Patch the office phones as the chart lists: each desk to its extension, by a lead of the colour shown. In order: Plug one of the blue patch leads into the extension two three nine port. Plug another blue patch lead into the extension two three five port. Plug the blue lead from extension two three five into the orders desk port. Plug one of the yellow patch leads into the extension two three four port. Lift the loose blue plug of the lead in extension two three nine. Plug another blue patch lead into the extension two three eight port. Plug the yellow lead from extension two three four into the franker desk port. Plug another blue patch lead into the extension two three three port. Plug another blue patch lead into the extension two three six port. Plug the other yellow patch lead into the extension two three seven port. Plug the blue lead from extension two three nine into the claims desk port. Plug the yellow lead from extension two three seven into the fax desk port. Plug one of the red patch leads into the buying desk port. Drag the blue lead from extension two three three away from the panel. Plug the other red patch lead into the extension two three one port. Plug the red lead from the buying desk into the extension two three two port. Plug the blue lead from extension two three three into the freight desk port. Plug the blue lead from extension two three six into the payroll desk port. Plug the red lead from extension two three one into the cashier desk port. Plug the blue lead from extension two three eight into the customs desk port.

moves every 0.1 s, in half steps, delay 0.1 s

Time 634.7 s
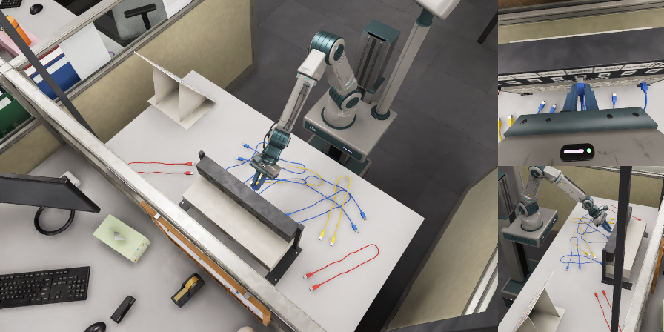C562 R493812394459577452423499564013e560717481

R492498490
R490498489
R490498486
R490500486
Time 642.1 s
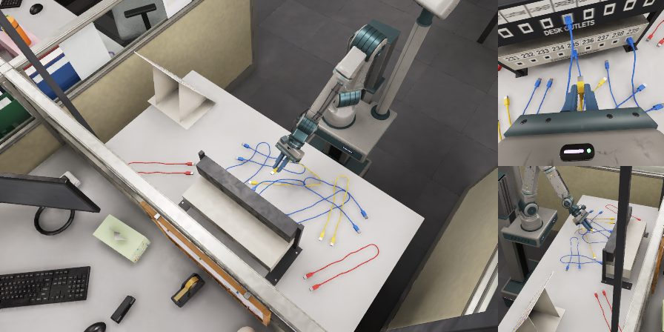C562 R516819418448572454434500575013e593711476

R481566426499486497500
R456550432
R447534438
R451524443
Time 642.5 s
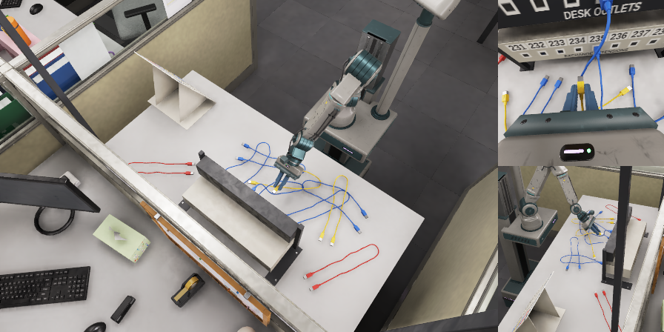C562 R515834401456572447423500564013e586719456

R459516453
R467512462
R481506478
hold
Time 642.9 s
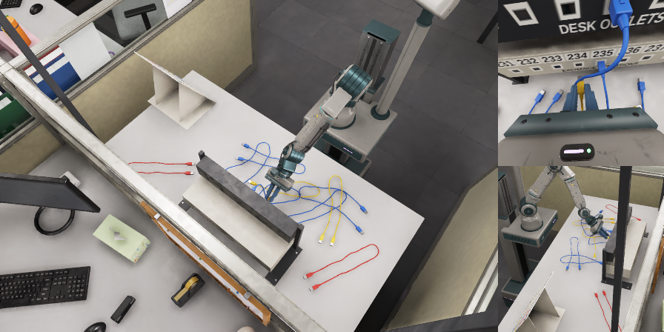C562 R507838391456572447423500564013e579726449

hold
hold
R495498492499500502500
R490494486
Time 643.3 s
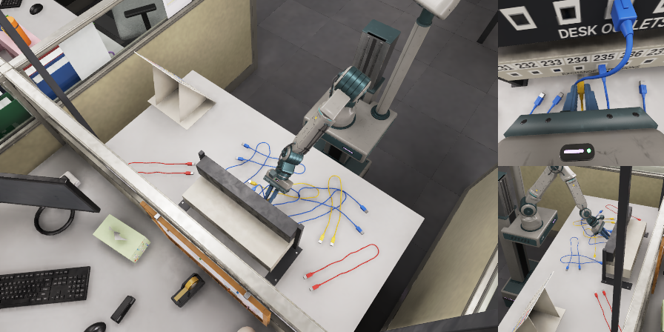C562 R506838390456572447423500564013e579726448

R487496482
R486498484
R488500485
R492500490
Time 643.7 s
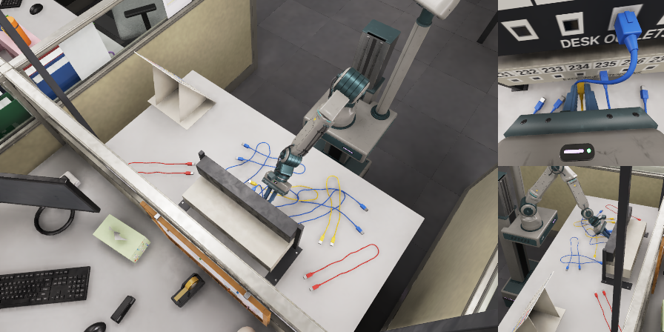C562 R504837387455572446423500564013e578727447

R494500491
R492500490
R490500489
R489500488499500502500
